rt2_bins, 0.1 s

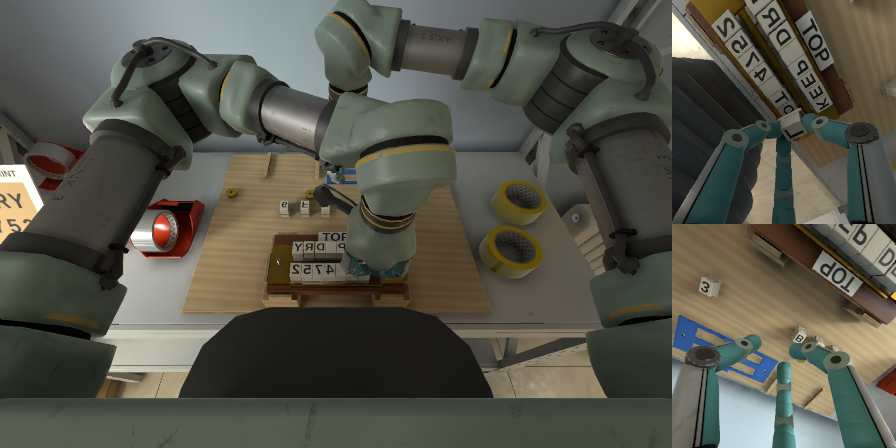R 505 -19 1039, 0 0 -100, -1 100 0, 30, tips 0 -38 147, 13 8 147, -14 8 147. L 296 -57 1038, 7 0 -100, 99 -9 7, 19, tips 0 32 145, 8 -6 146, -9 -5 146. Base. Head 0 54. Camera 100 -1 1424, 58 0 -81, 0 -100 0

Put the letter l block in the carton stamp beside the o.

0 128 128 128 128 128 128 201 128 128 128 128 128 128 128 128 128 128 127 127 128 128 128 248 128 128 128 128 128 128 128 128 128 128 128 128 128 128
